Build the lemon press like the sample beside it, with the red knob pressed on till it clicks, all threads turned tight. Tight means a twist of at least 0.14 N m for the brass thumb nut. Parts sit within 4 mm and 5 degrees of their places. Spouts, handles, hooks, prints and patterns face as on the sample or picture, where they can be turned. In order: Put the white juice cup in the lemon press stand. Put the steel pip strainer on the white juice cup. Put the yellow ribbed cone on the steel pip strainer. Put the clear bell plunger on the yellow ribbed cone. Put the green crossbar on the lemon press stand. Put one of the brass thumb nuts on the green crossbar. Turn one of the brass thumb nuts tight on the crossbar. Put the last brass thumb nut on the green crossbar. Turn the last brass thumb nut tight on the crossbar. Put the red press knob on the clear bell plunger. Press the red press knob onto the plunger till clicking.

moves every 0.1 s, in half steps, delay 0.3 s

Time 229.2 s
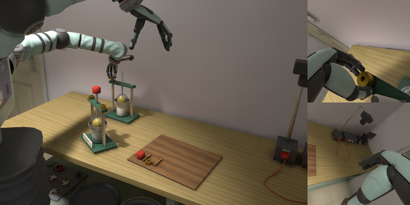C523 R498541446500600500598500518081t513490603i518589604m503590605e441511376 L446624627500600500559500419030t512482605i520439606m505439605e392564580

L496498497500564500500t501494499i500502499m500502499
L496498497499592498500t501490497i499504498m500503498
L496496497499604498500t501489497m500504499
L497496499499608498500t500489497i499506499m500505499
L497496499499608498500
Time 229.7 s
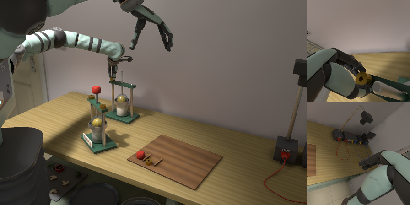C523 R498541446500600500598500518081t513490603i518589604m503590605e441511376 L447624627499600500535500406023t513479605i520444606m505443605e385562582

L496496497499608498500
L496496497499600498500
L497496499501588497500
L498496501501584497500
L498496501500588500500
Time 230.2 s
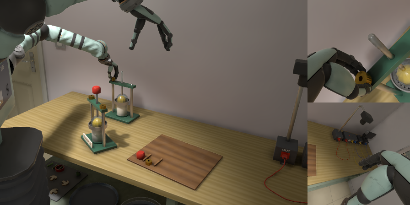C523 R498541446500600500598500518081t513490603i518589604m503590605e441512376 L447624626499600499432498427021t513477604i520444605m505443605e365555584

L498496501499584498500
L499496498498552496500
L499496498
hold
L499496498500500500500
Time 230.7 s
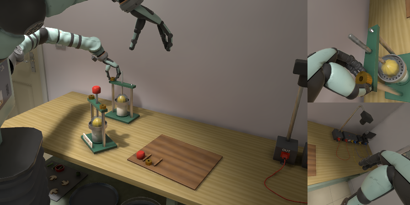C523 R498541446500600500598500518081t513490603i518589604m503590605e441512376 L447624627499600500400499495021t514478604i520445605m506444605e368563585

hold
Lt499493498i500504499m500503499
L499496498500498500500t500498500i500501500m500501500
L499494498500494500500t500501500i500499500m500499500
L498494496500484500500t500501500i500498500m500498500
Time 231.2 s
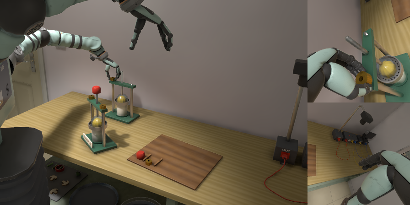C523 R498541446500600500598500518081t513490603i518589604m503590605e441512376 L447624627500600500400500498021t514478604i520445605m506444605e368564585

L498496496500470500500t500501500i500498500m500497500
L496496497500446500500t500502500i500497500m500497500
L497494495500424500500t500503500i500497500
L499494494500416500500t500502500
R498498496 L500496496500414500500i500498500
